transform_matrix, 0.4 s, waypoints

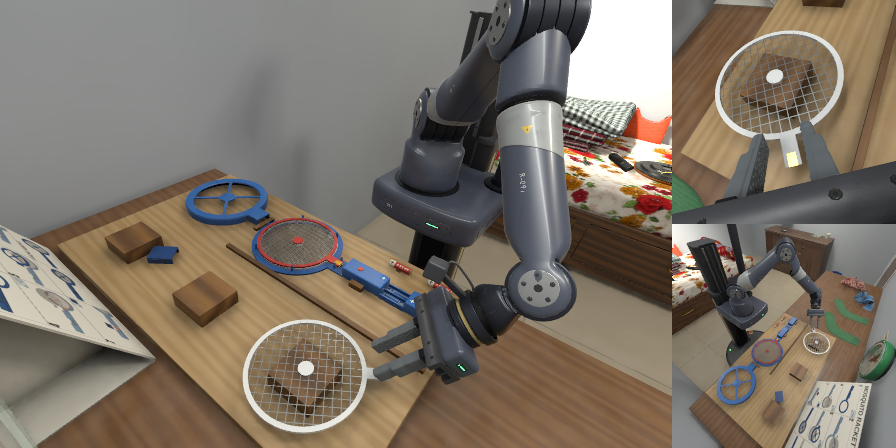R 561 209 89, 46 -58 -67, -78 -62 0, 34. Camera 854 336 528, -65 -51 -57, -65 76 6
matrix: 0.418 -0.783 0.460 0.561 -0.529 -0.621 -0.578 0.209 0.738 -0.002 -0.674 0.089; gripper: 0.034

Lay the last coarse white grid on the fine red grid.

matrix: 0.409 -0.790 0.457 0.567 -0.537 -0.613 -0.579 0.201 0.738 -0.009 -0.675 0.062
